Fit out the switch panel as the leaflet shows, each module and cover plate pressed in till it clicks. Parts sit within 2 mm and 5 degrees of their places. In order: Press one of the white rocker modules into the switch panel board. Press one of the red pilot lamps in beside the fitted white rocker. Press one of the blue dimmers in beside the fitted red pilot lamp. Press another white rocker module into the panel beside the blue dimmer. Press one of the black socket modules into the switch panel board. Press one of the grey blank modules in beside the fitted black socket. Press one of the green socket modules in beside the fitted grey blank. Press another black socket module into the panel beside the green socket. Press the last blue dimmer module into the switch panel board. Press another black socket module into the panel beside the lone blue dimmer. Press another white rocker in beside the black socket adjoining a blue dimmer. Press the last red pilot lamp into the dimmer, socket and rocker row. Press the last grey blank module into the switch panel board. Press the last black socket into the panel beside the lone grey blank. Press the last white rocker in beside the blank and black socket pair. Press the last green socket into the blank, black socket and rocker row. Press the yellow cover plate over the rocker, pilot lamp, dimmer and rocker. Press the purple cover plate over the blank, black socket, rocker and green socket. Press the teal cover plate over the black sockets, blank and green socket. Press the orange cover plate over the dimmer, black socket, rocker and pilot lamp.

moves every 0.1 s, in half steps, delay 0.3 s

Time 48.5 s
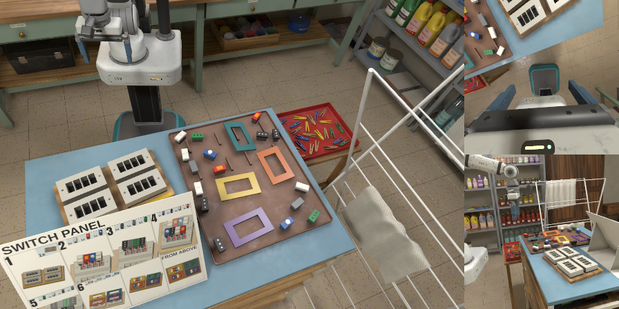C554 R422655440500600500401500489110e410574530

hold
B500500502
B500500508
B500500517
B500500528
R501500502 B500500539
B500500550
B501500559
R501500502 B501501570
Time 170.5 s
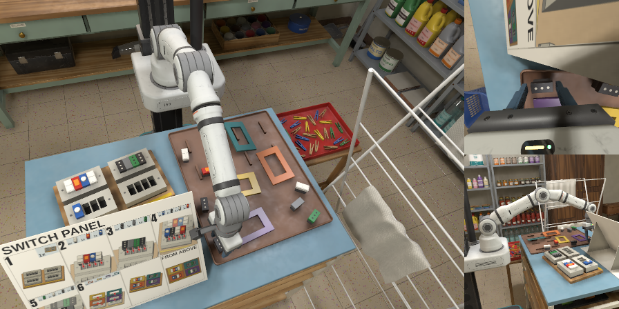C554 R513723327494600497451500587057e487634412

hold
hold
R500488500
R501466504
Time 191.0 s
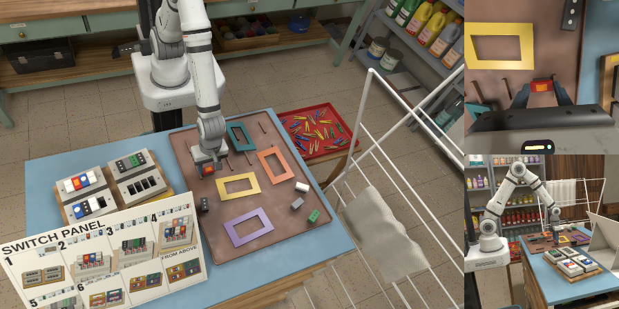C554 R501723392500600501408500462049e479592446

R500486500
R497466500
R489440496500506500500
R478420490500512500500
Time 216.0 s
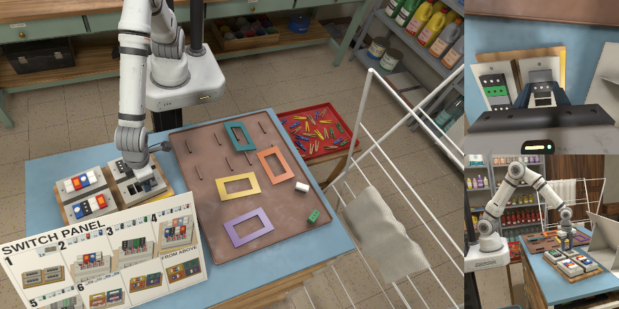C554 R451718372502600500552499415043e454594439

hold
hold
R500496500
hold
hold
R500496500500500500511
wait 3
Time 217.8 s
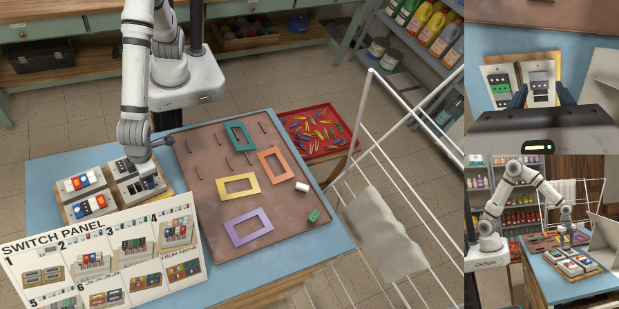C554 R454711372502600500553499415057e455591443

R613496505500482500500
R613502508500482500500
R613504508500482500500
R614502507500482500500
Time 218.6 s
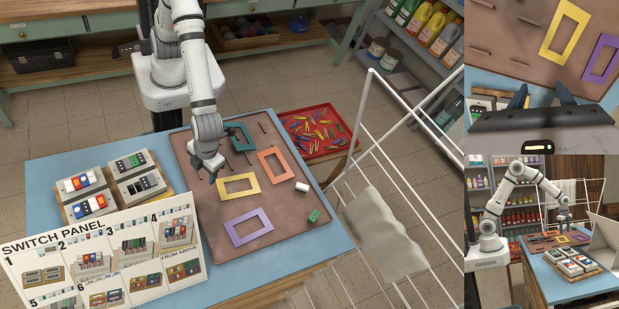C554 R502704375500600500573500432057e475591447

R613502505499482498500
R614504507500482500500
R614502507500482500500
R614502507500482500500
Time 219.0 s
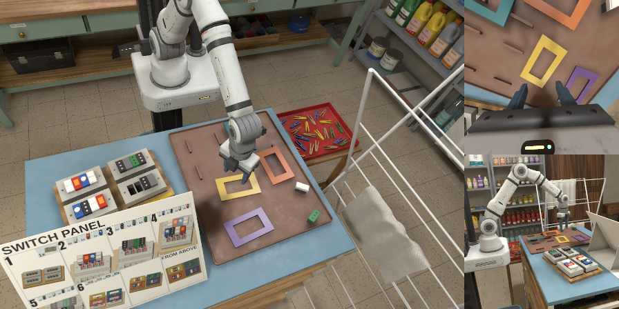C554 R526705376500600500581500442057e486595445

R614504507499484498500
R613504505500484497500
R613506505502482499500
R609514506500482500500
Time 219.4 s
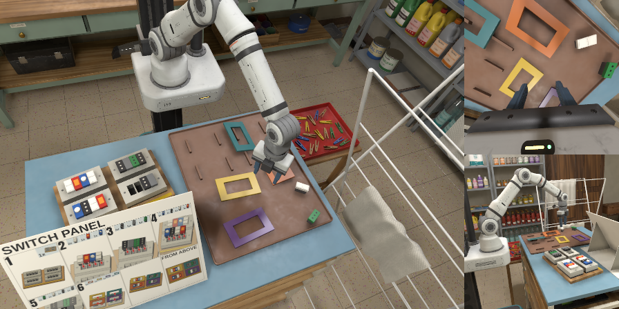C554 R550706378499600500588500453057e499602443

R600526506499484498500
R576534506499488498500
R545538503
R521534500500498500500
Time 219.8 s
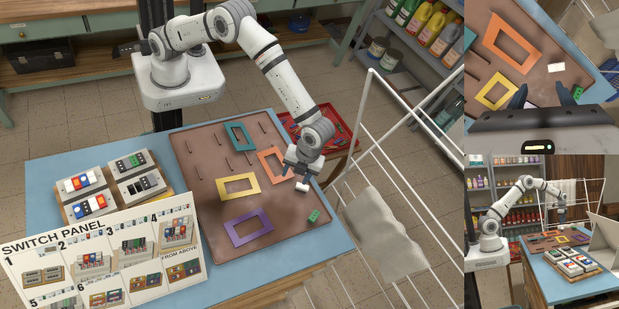C554 R573708379499600500593501464057e512613442

R507524499
R500516500
R498510501
R498506501
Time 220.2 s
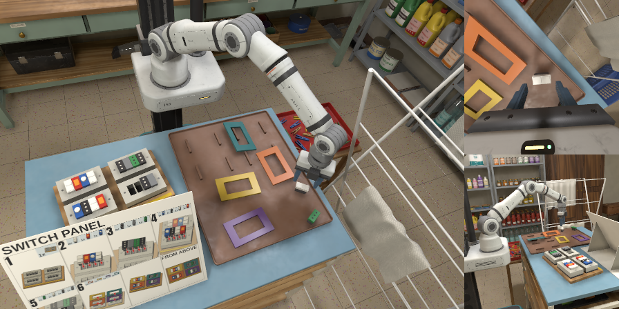C554 R582715380499600500595501468057e519623440

R500504500
hold
hold
hold
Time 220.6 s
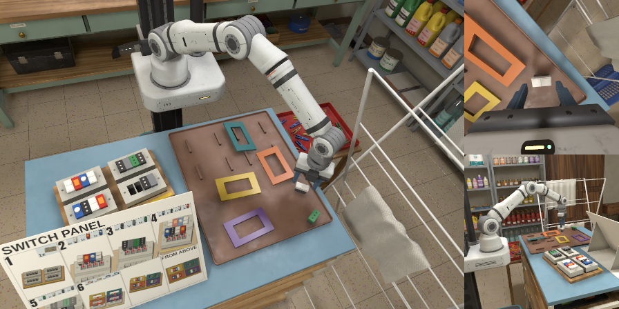C554 R582718380499600500595501468057e520624440

hold
R500514500500498500500
R500526500
R500528500500498500500
R498518501
R498508501
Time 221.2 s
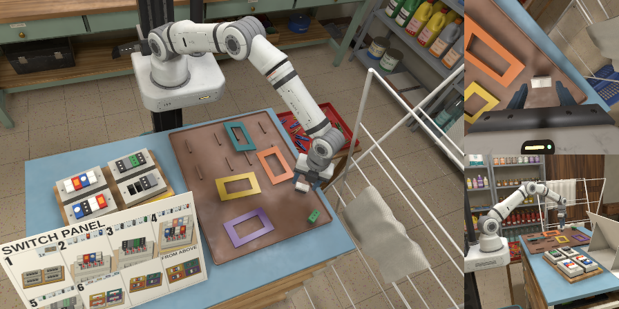C554 R582719380499600500595500469057e520624439

hold
hold
hold
R500500500500500500477
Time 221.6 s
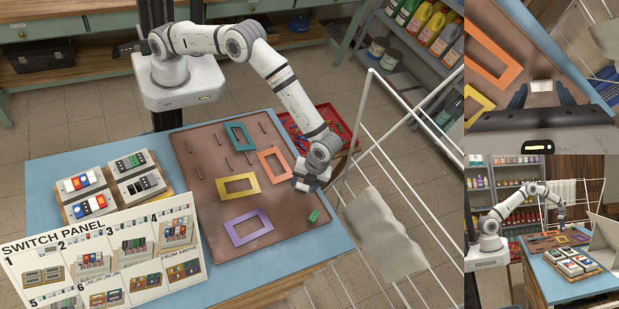C554 R582723380500600500595500469057e521626439

hold
hold
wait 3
R498486501
R497466500
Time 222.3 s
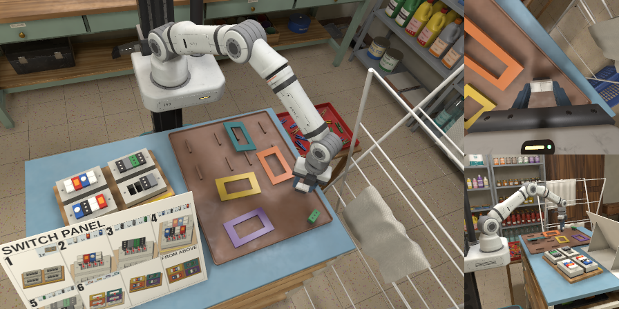C554 R582723380499600500595500469044e521626438

R489440499499502498500
R475422498500504500500
R455414497500506500500
R432422495500510500500
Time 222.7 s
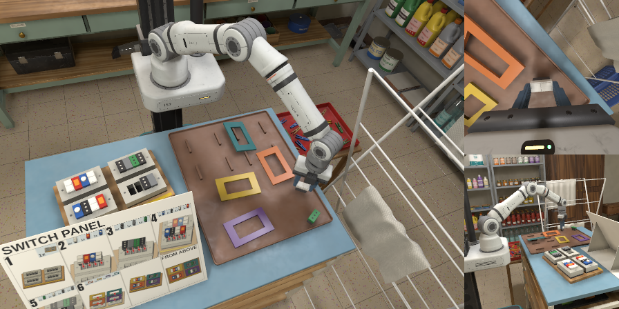C554 R582720380500600500595500469043e520625439

R410442493500514500500
R396462492501516502500
R390482492501516502500
R387494492501516502500
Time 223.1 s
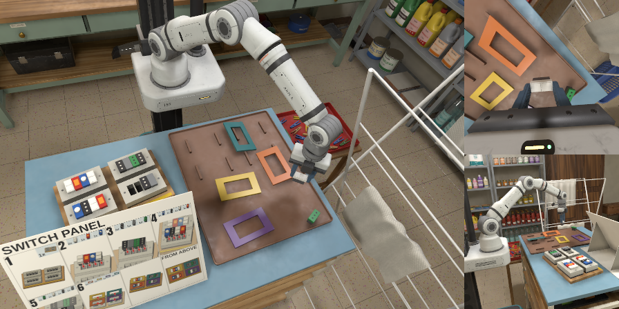C554 R573704379500600499594499465043e512613442

R386498493501518502500
R387498492500518500500
R387500492500516500500
R387500492500516500500
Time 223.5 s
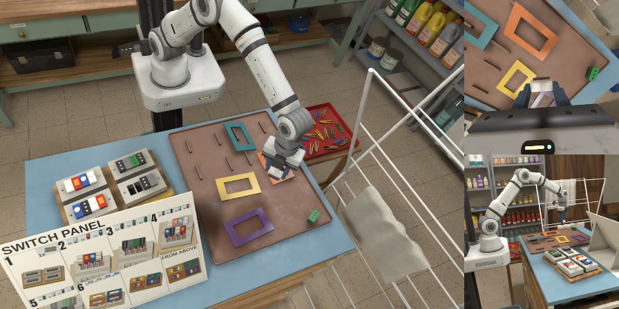C554 R550699377500600500589500454043e499601445

R387500492500518503500
R387500492500518503500
R388500493500516500500
R387500492500516500500
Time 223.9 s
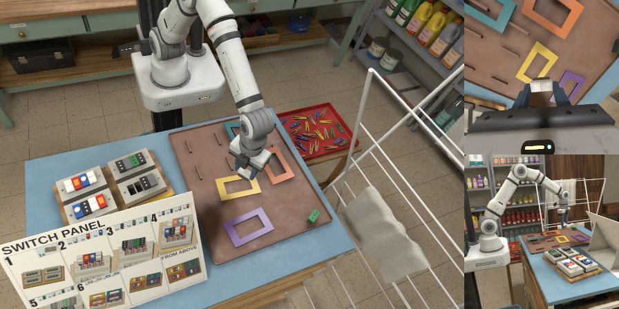C554 R529699376501600500583499445043e486594447

R387500492501516502500
R387500492501516502500
R389500490498518501500
R387500492498518501500
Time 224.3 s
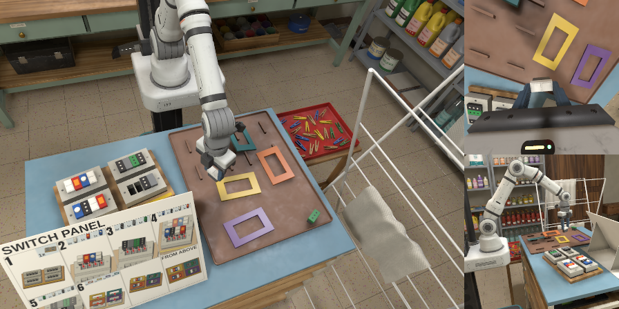C554 R506699374501600500576499434043e475590448

R387500492501516502500
R387502492501516502500
R391504491500516500500
R398506493498516501500
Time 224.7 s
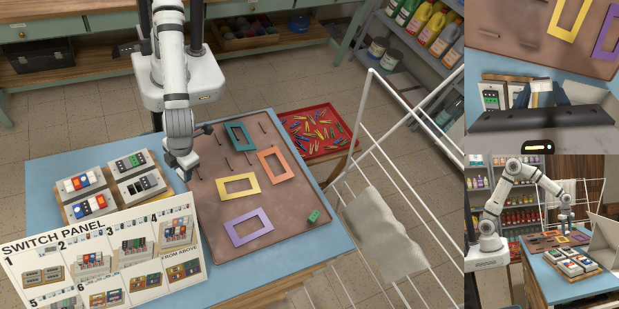C554 R479699372501600500565499424043e466588448

R414512492498514501500
R438518495501510502500
R463520497
R486518499
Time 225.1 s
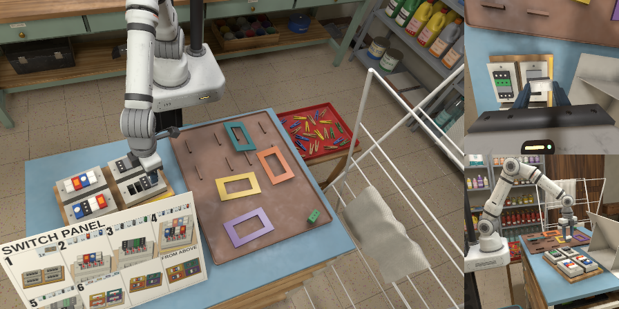C554 R456700370501600500556499417043e456589447

R497514500
R501510502
R500506500
R500504500
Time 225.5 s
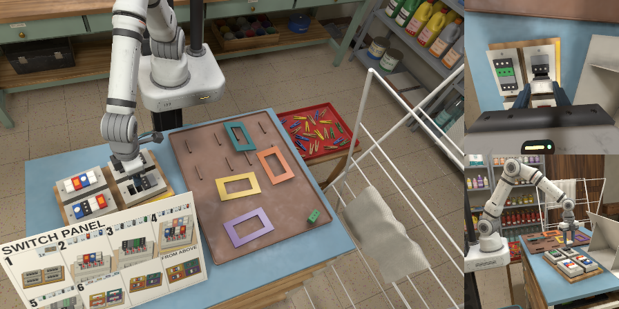C554 R446704369500600501552500415043e453591445

hold
hold
hold
R500500500
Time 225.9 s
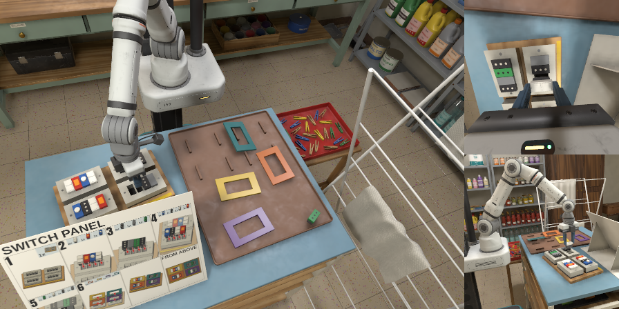C554 R446705369500600501552500415043e453591444

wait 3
R501512502497502500500
R500524500
R498530501
R500530500
R500532500
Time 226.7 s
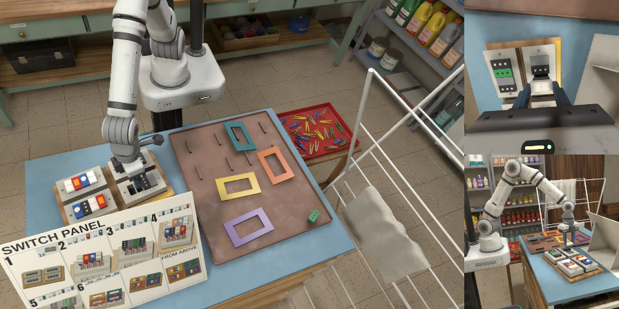C554 R446706369500600500552500415043e453591443

R500534500
R500540500
R500542500
R500534500
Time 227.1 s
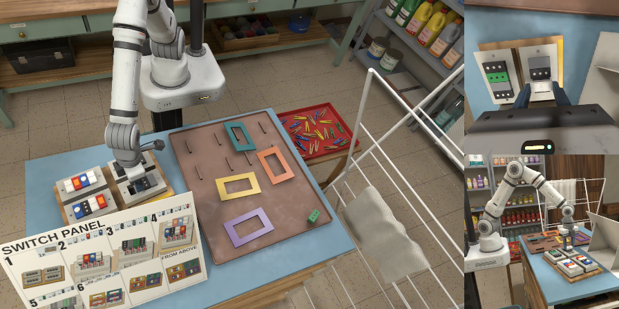C554 R446713369500600499552499414043e452594440

hold
hold
R500510500
R500498500
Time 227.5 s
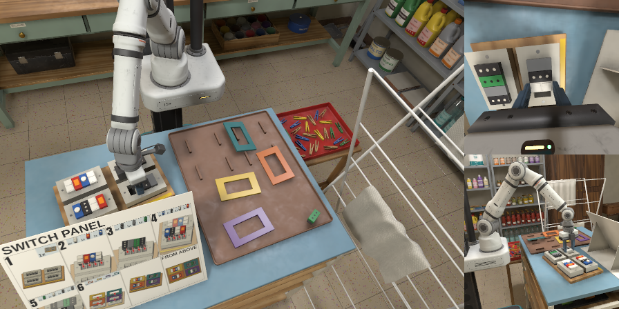C554 R446717369500600499552499414044e452595437

R500496500
hold
hold
R500496500500500500511
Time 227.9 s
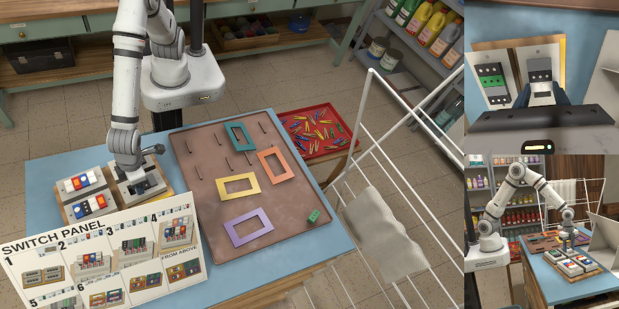C554 R446717369500600499552499414043e452595438

hold
hold
hold
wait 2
R504488502
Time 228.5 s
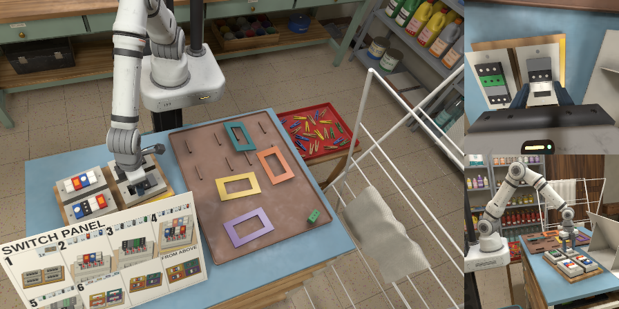C554 R446717369500600499552499414051e452595438

R510464499500502500500
R531446497500508500500
R560440496500516500500
R585450495502522499503
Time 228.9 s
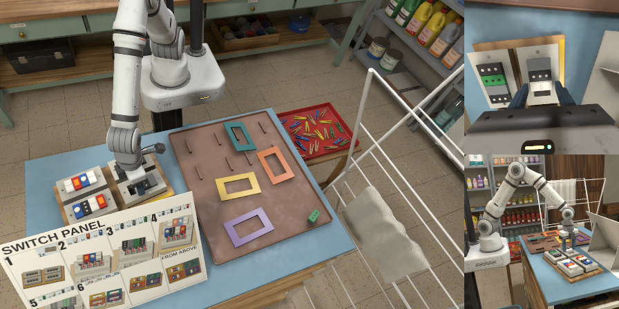C554 R447715369500600499552499414054e452595439

R601464492500524497500
R610480492500526497500
R613490493499528498500
R613496493499528498500
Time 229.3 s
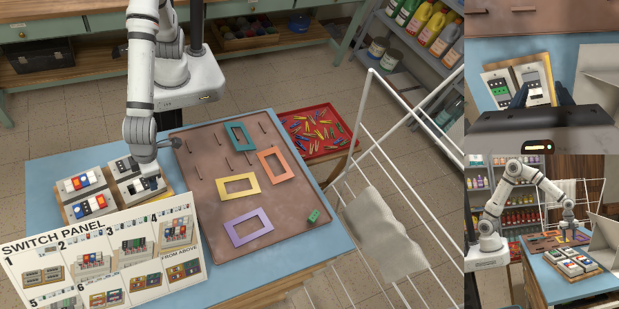C554 R461704368500600499540499409055e458591444

R611500491500528497500
R613502490500528497500
R613502490499528496500
R613502490499528496500
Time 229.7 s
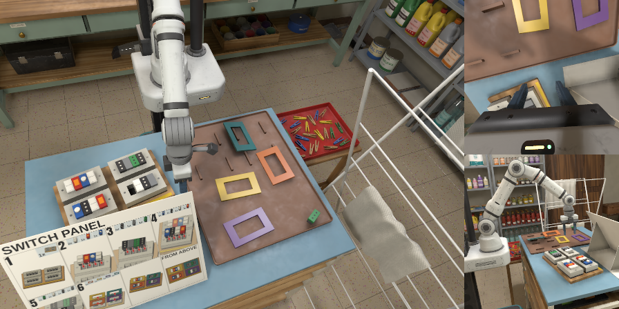C554 R485702366501600498521498402057e467591444

R611502488499528496500
R613504487499528496500
R614506486498528494500
R613504484498528494500
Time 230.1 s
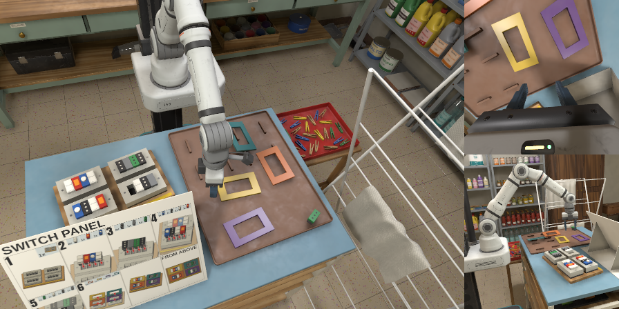C554 R508702364502600498500498400057e478595441

R612504485500528494500
R612504485500528494500
R612504485499528496500
R613504487499526496500
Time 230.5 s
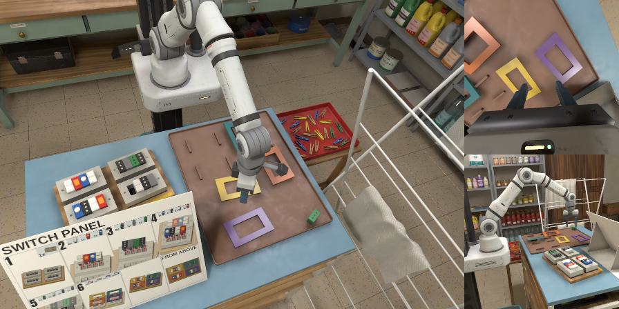C554 R533703361505600496480497402057e489602438

R614506486500526494500
R613510484500528494500
R610516484500528497500
R606522485500526497500
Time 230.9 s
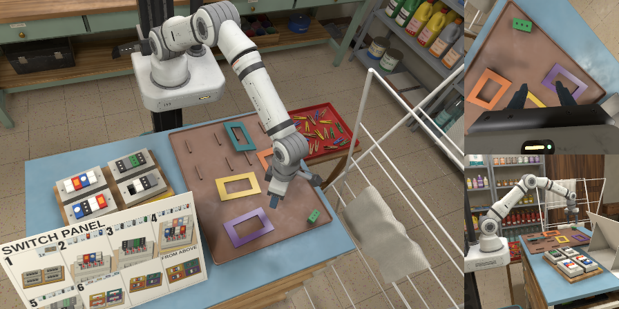C554 R557704358506600495460498408057e501612434

R597530487502524496500
R575536488500520497500
R547540494500512497500
R523532496
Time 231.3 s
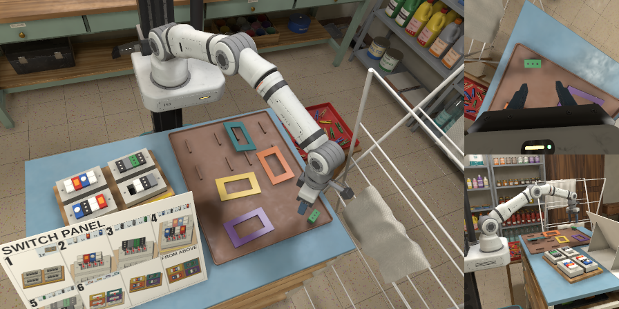C554 R579708355507600494443499418057e515631430

R509522498499502498500
R502512499
R500510500
R500506500
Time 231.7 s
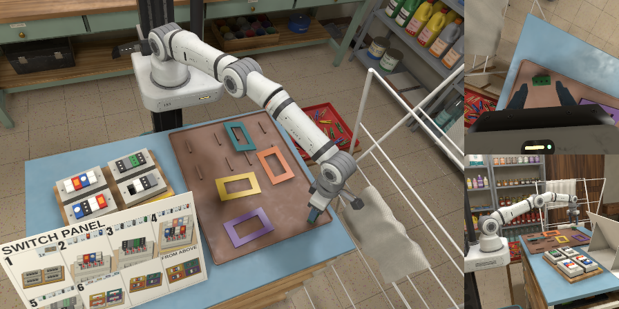C554 R588715354508600494437500423057e522649427

R500504500
R500502500
hold
hold
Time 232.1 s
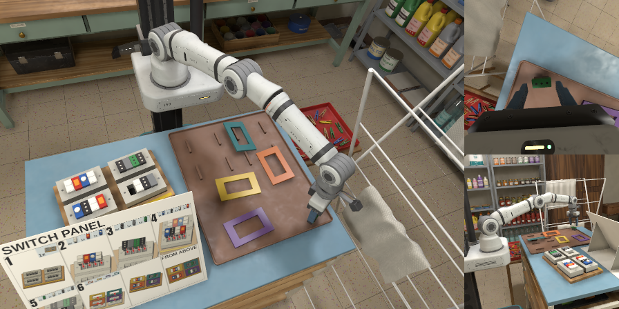C554 R588717354508599494436500423057e522649427

hold
R498512501
R497524503500498500500
R497526503
R498518501
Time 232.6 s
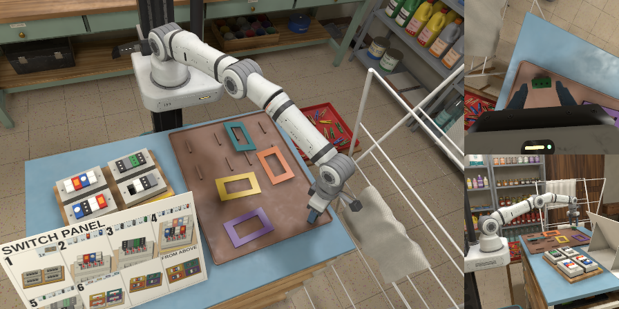C554 R588718354508599493436500423057e522650427

R500510500
hold
hold
hold
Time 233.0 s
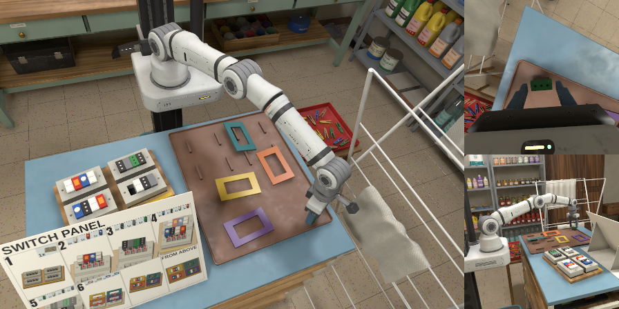C554 R588722354508599494437500422057e522650427

R498498501500500500477
hold
hold
R500500500
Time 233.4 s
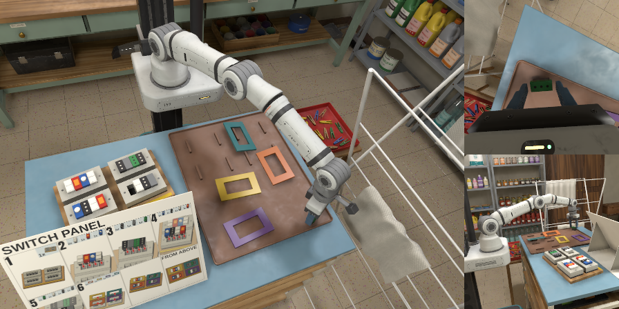C554 R588723354508599494437500422057e522650426

hold
hold
R500496500
R496478501
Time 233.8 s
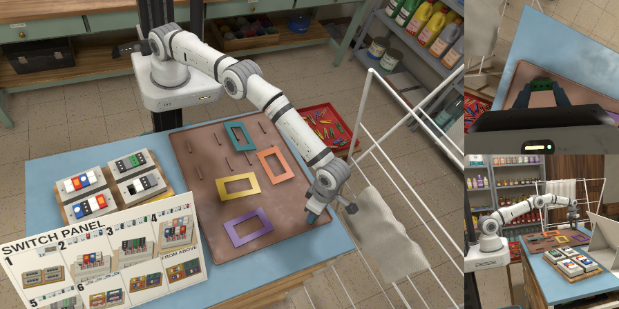C554 R588723354508599494437500422044e522650427

R486454502500496500500
R460434506500490500500
R434430509498486501500
R411434511498480501500
R400446513500476503500
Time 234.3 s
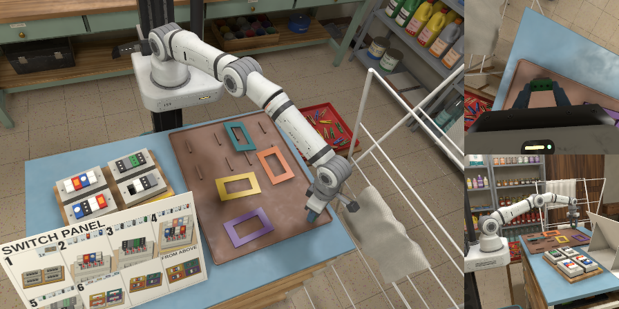C554 R587720354508599494437500422043e521646427

R393458513500474503500
R388466515500474503500
R386472514500474503500
R386480514500472503500
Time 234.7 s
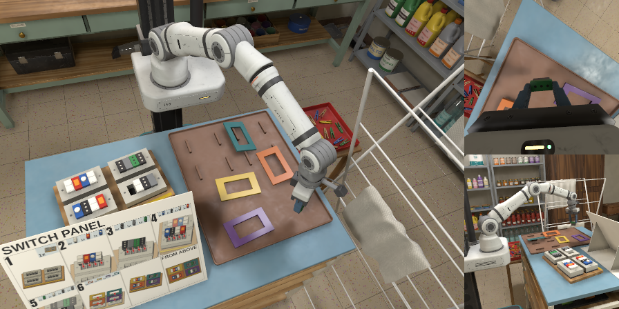C554 R570705356508599494449499414043e510623431

R386488514500472503500
R384492516500472503500
R384496516501472502500
R384498516501472502500
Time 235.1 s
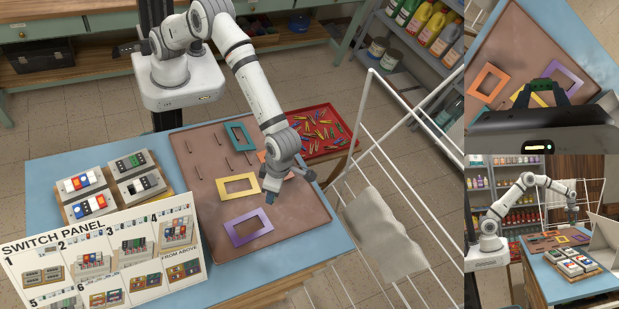C554 R546699359508600495467498405043e496607436

R384498516501472502500
R384498516501474502500
R384500516501474502500
R386500514501472502500
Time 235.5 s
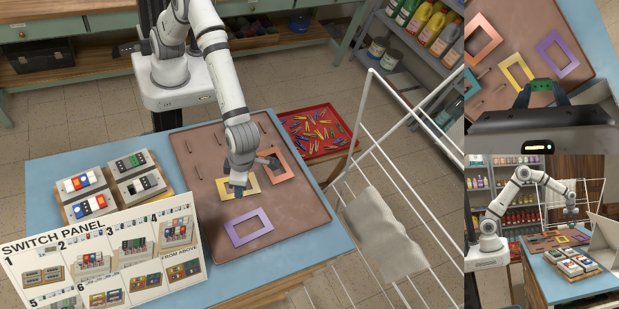C554 R522699362509600497488498401043e483598440

R386500512501472502500
R383500509503474500500
R384500503503472500500
R384502500501472502500
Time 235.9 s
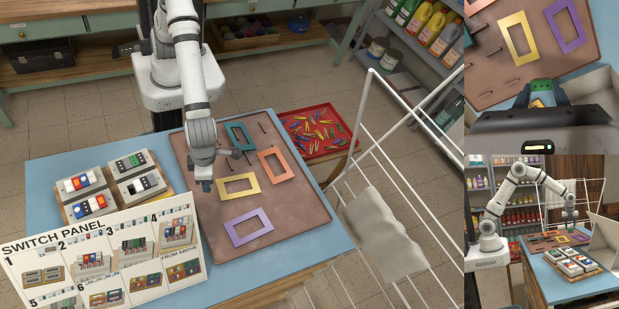C554 R497699365509600499508499400043e472592444

R385504499501472502500
R385504499500472500500
R388506499500472500500
R398510501500474500500
